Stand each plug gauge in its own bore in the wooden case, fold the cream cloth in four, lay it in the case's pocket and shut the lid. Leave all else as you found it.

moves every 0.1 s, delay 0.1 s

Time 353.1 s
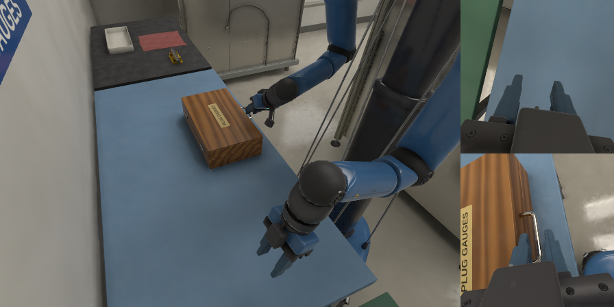C544 R519652466456571555589527536022e602603489 L520642308470594483452500588042e604614354

R509455486496500509500
R507460489497500508500
R504472493498500506500
R501488497
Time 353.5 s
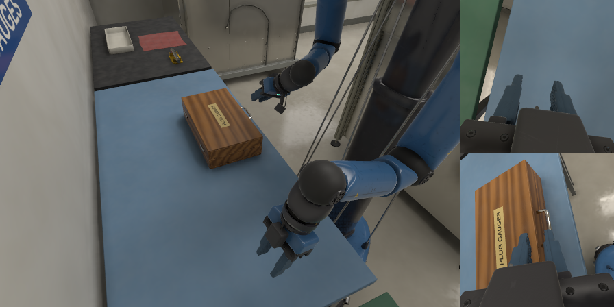C544 R523634460448569550585539535022e591601501 L520642309470594483452500588042e604614354

hold
hold
hold
hold
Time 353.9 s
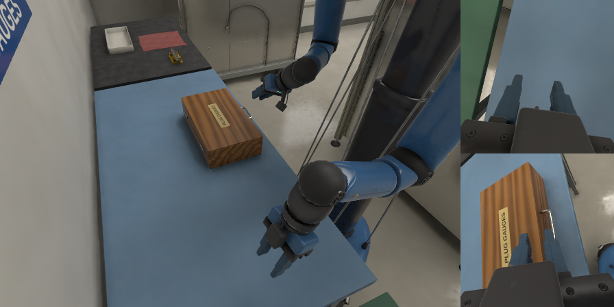C544 R523632460447568550585540535022e589601502 L520642308470594483452500588042e604614354

hold
hold
hold
hold
